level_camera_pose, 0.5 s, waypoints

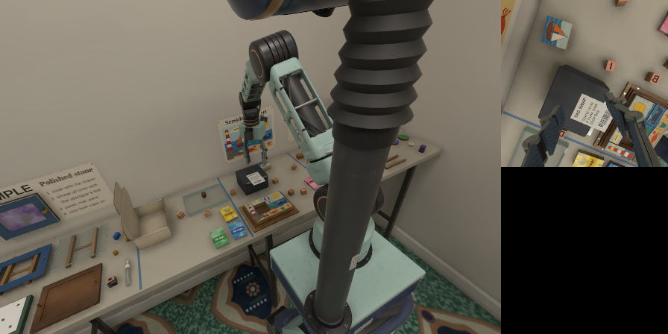R -36 573 858, 0 100 -1, 91 0 -41, 66. Base. Camera 1519, -6 58 81, 99 11 0
R491643464500600499591500459066 B500500500

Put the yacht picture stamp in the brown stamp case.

R496657493500600500559500419066
